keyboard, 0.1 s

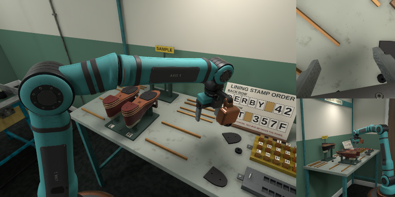R 230 481 607, -4 100 9, 95 1 31, 87. Camera 611, -4 52 85, 100 7 0

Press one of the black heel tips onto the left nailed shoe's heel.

> d21 f7 s3 k1 e2
